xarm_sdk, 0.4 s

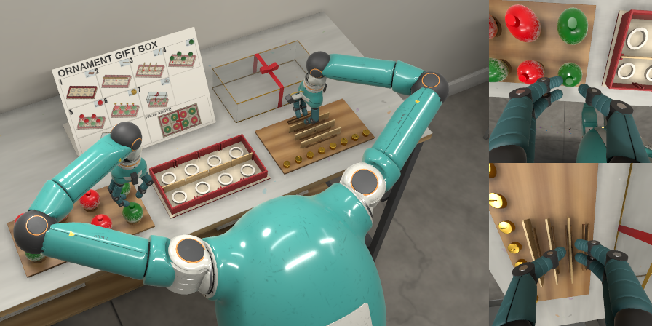R 484 -335 63, 11 0 -99, 99 0 11, 13, tips 0 -16 146, 12 14 146, -12 14 146. L 405 246 110, 0 3 -100, 0 -100 -3, 23, tips 0 21 145, 12 -19 147, -12 -19 147. Base. Camera -585 524 1543, 53 -33 -79, -47 -88 5
right.set_servo_cartesian([483.8, -335.5, 63.2, 174.0, 0.3, 90.1])
right.set_gripper_position(86)
right.move_thumb(0.0, -15.7, 145.5)
right.move_index(11.5, 14.3, 146.3)
right.move_middle(-11.5, 14.0, 146.3)
left.set_servo_cartesian([404.7, 245.6, 110.4, -178.3, -0.2, 0.0])
left.set_gripper_position(153)
left.move_thumb(0.0, 20.6, 145.4)
left.move_index(11.5, -19.2, 146.6)
left.move_middle(-11.5, -19.2, 146.6)
base.move(0.0, 0.0, 0.0)

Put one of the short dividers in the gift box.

right.set_servo_cartesian([486.3, -334.6, 41.7, 173.9, 0.3, 90.0])
right.set_gripper_position(59)
right.move_thumb(0.0, -11.7, 145.5)
right.move_index(11.5, 11.3, 146.3)
right.move_middle(-11.5, 10.0, 146.3)
left.set_gripper_position(152)
left.move_thumb(0.0, 21.1, 144.9)
left.move_index(11.5, -19.5, 146.2)
left.move_middle(-11.5, -19.5, 146.2)
base.move(-0.1, 0.1, 0.0)
